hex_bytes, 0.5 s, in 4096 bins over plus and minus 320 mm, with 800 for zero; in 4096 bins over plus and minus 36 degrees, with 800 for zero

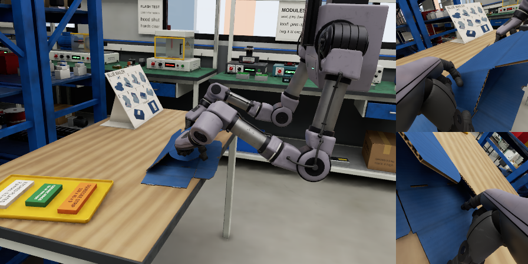R 1 486 1477, 0 100 0, -91 0 -41, 74, tips 15 -14 122, 26 107 124, 5 44 74, -11 40 67, -27 38 59. L 6 428 1081, 20 88 44, 73 17 -66, 28, tips 15 -16 109, 24 -76 110, 5 -43 75, -11 -40 66, -27 -37 59. Base. Camera 498, 1 30 95, 100 -4 0

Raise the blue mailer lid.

8008008008008008006058008008008008008008008008008008008008008008007E168267E82E80A801B0D800800800800800800800800800800800800800800800800800800
